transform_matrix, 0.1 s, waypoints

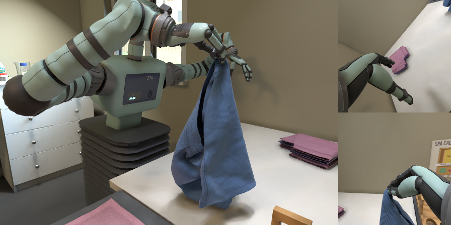R 618 -187 376, 32 75 -58, 95 -24 21, 0, tips 14 34 105, 18 42 105, 3 40 107. L 392 367 282, 2 0 -100, -100 6 -2, 81, tips 13 10 103, 18 -89 104, 3 -90 105. Base. Camera 863 -608 366, -66 71 -23, 73 68 1
right matrix: -0.023 0.948 0.317 0.618 0.614 -0.237 0.753 -0.187 0.789 0.212 -0.576 0.376; gripper: 0.000; thumb: 0.014 0.034 0.105; index: 0.018 0.042 0.105; middle: 0.003 0.040 0.107
left matrix: -0.062 -0.998 0.015 0.392 -0.998 0.062 -0.003 0.367 0.002 -0.016 -1.000 0.282; gripper: 0.081; thumb: 0.013 0.010 0.103; index: 0.018 -0.089 0.104; middle: 0.003 -0.090 0.105
base: 0.000 0.000 0.000

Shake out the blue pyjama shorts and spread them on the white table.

right matrix: -0.098 0.961 0.257 0.627 0.725 -0.107 0.680 -0.100 0.682 0.253 -0.686 0.308; thumb: 0.017 0.064 0.088; index: 0.015 0.022 0.095; middle: 0.005 0.028 0.099
left matrix: -0.094 -0.995 0.031 0.394 -0.996 0.094 -0.008 0.351 0.005 -0.031 -0.999 0.280
